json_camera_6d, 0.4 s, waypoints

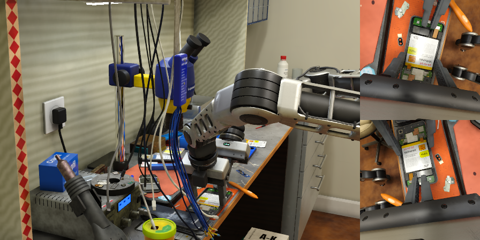R 105 172 1338, -25 92 -30, -92 -13 38, 7. L 71 193 1264, 12 80 59, 92 13 -37, 64. Camera 552, 2 -96 -27
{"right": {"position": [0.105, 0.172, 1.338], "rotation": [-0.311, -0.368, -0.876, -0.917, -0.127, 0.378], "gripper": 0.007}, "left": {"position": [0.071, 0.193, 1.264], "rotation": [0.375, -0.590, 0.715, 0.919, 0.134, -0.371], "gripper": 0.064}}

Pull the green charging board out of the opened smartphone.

{"right": {"position": [0.105, 0.169, 1.337], "rotation": [-0.311, -0.369, -0.876, -0.917, -0.124, 0.378], "gripper": 0.000}, "left": {"position": [0.071, 0.203, 1.266], "rotation": [0.371, -0.586, 0.720, 0.920, 0.127, -0.371], "gripper": 0.064}}
